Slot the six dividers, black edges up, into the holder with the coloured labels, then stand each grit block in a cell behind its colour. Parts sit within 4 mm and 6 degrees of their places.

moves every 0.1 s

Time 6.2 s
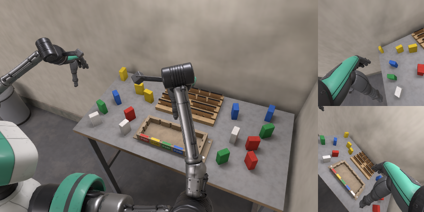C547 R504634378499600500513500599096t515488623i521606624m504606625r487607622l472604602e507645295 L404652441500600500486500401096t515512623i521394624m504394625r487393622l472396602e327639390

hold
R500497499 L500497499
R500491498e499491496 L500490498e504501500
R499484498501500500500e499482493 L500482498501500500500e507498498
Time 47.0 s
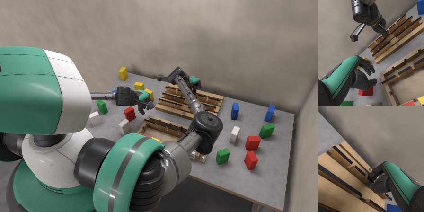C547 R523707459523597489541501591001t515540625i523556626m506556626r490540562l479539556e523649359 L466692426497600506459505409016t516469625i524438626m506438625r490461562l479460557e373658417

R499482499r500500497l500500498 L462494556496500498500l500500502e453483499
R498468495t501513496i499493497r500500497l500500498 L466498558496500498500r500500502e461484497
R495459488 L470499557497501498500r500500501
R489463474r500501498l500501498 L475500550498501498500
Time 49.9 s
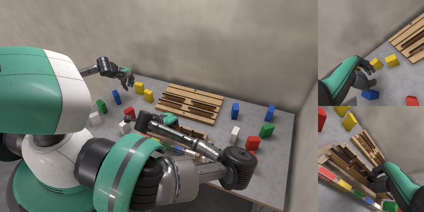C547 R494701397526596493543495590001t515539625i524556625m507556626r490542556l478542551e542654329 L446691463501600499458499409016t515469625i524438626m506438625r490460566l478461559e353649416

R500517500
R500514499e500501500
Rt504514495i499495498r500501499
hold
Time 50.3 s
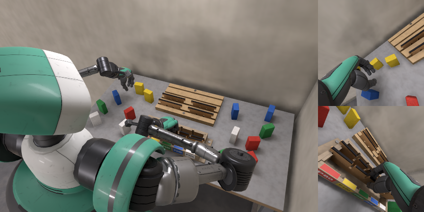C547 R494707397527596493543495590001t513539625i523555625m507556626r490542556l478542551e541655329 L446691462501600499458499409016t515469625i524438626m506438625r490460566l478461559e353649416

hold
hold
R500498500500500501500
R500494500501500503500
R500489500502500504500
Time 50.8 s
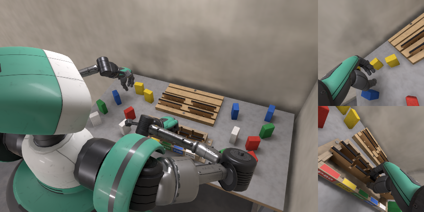C547 R494706397526596493543495590001t514539625i524556625m507556626r490543556l478542551e542655328 L446691463501600499458499409016t515469625i524438626m506438625r490460566l478461559e353649416

R501486500503500505500
R500486500503500506500
R500489500502500505500
R500493499501500504500
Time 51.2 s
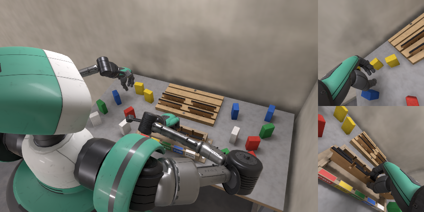C547 R494701397518598497543495590001t514539625i524556625m507556626r490543556l478542551e544652325 L446691463501600499458499409016t515469625i524438626m506438625r490460566l478461559e353649416

R500496500501500503500
hold
R500499500
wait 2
R500501500
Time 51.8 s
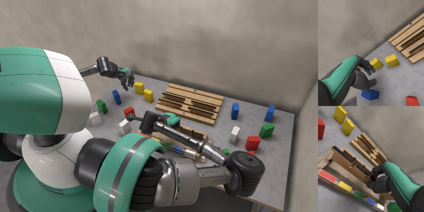C547 R494700397515599498543495590001t514539625i524556625m507556626r490543556l478542551e545652323 L446691463501600499458499409016t515469625i524438626m506438625r490460566l478461559e353649416

R500502500501499499500
R500503499501498499500
R500502499
R499501500500499500500
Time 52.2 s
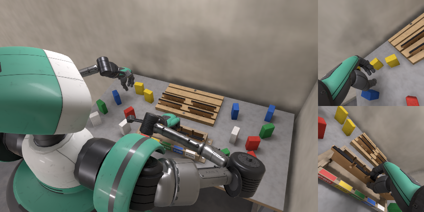C547 R494701397516599499542494591001t514539625i524556625m507556626r490543556l478542551e545652323 L446691463501600499458499409016t515469625i524438626m506438625r490460566l478461559e353649416

Rt504514495m499493496
R500500500
hold
hold
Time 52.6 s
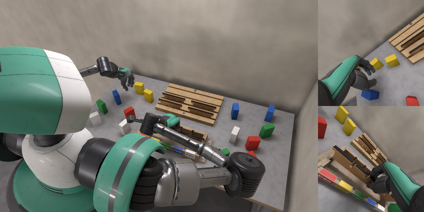C547 R494701397516599499541494591001t515539625i524556625m506556625r490543556l478542551e545652323 L446691463501600499458499409016t515469625i524438626m506438625r490460566l478461559e353649416

R500500499
R500501499499500501500
R500503500
R500504500
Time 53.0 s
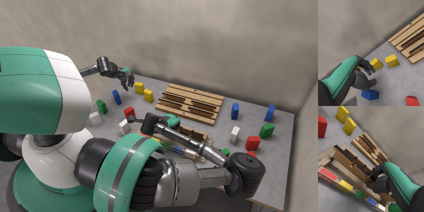C547 R494702397515599498541495591001t515540625i524556625m506556625r490543556l478542551e545652322 L446691463501600499458499409016t515469625i524438626m506438625r490460566l478461559e353649416

R500505500
R500507499
R500511499
R500515500
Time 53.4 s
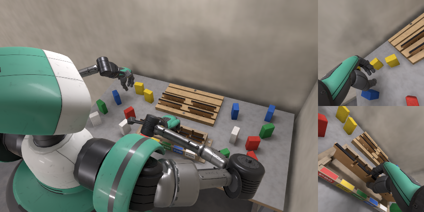C547 R494704397516599498541495591001t516540625i524556625m506555625r490543556l478542551e545653322 L446691463501600499458499409016t515469625i524438626m506438625r490460566l478461559e353649416

R500515500
R500514499t501513495
R500513499
R500513499t500514495i499494498m500495498
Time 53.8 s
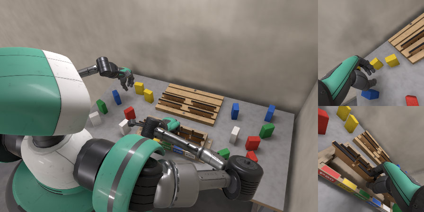C547 R494707397516599499541495591001t516539625i524556625m506555624r490543554l478542551e544654322 L446691462501600499458499409016t515469625i524438626m506438625r490460566l478461559e353649416

hold
hold
R501503500500500500500
Rt500508497i499494498
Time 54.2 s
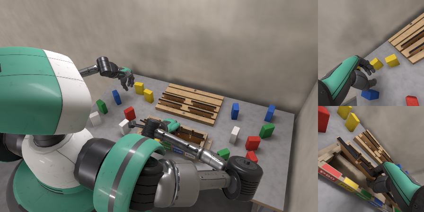C547 R494709397516599499541495591000t516544623i523554625m506552624r490543555l478542551e544655322 L446691463501600499458499409016t515469625i524438626m506438625r490460566l478461559e353649416

hold
Rt500496500i500502500m500503500l501500500
Rt501497500m501503500
Rt502498499
Rt500495500i499503500m501503500
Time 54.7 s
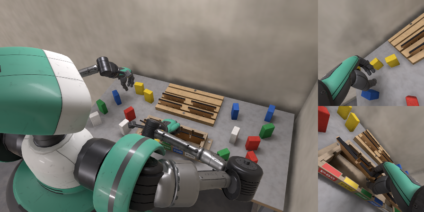C547 R494709397516599499541495591000t517541623i524556625m507552623r490543555l478542551e544655321 L446691462501600499458499409016t515469625i524438626m506438625r490460566l478461559e353649416

Rt499494501i500502500
Rt498494501i500502500
Ri501502500
Ri501502500m500504501
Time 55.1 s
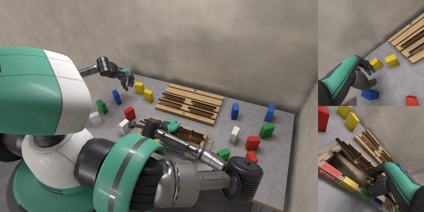C547 R494709397516599499541495591005t516535624i523558625m507552622r490543555l478542551e544655321 L446691462501600499458499409016t515469625i524438626m506438625r490460566l478461559e353649416

Ri501502500m500505502
Ri500502500
Ri500502500
Ri500502500m500505502
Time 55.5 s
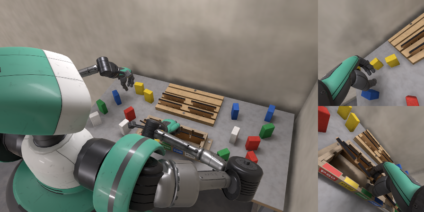C547 R494709397516599499541495591007t515534624i524561625m506553622r490543555l478542551e544655321 L446691462501600499458499409016t515469625i524438626m506438625r490460566l478461559e353649416

Ri500502500
Rt500501501i500499501m500503503r500497511l501497509
Rt500503501i500497501
Rt500504500m500505502
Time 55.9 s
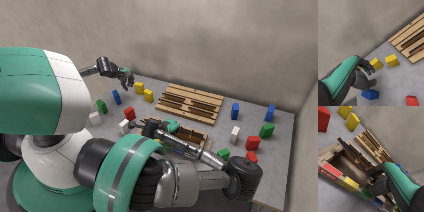C547 R494709397516599499541495591007t515535625i524561626m506554624r490540563l479539557e544655321 L446691462501600499458499409016t515469625i524438626m506438625r490460566l478461559e353649416

Rt500506500i500494500
Rt500505500i500494500
Rt500504500i500494500
Ri499495500m500503502
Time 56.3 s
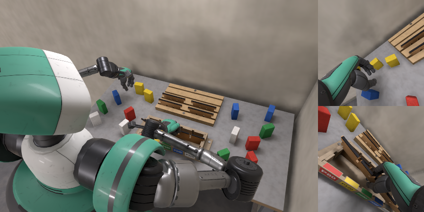C547 R493709397516599499541495591000t515540625i524555626m506554623r490540566l479539560e544655321 L446691462501600499458499409016t515469625i524438626m506438625r490460566l478461559e353649416

Rt500505498i499498499m500501501r500500499l500500499
Rt500509497i498496498m500499500r500500497l500500498
R502500502500500501500t501512496i498495497m500498499l500500497
R501499501t501509497m500498499r500500497
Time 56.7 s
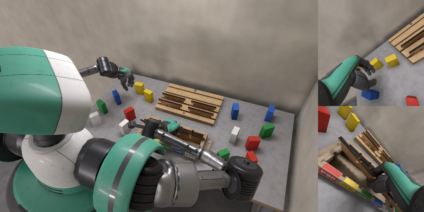C547 R494709397516599499541495591000t515543624i523554625m506552623r490540564l479539558e544655321 L446691463501600499458499409016t515469625i524438626m506438625r490460566l478461559e353649416

R501498500500500502500t501509497i499494498r500500497l501500497
R501497500501500502500
R501496500501500502500m500498499r500500497l501501498
R500496500501500502500t500509497l500500498
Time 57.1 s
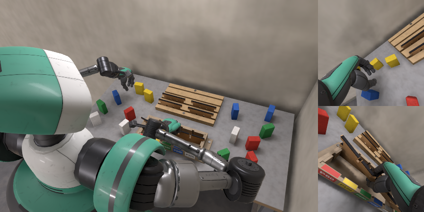C547 R494708397513599500541495591000t516543624i523553625m506552623r490540561l479539555e544654320 L447691463501600499458499409016t515469625i524438626m506438625r490460566l478461559e353649416

R500496500501500502500t499505498i499496498m500500501r500500497l500500498
Rl500500498
R500499499500500501500r500501497l500501498
Ri500497499m500500499
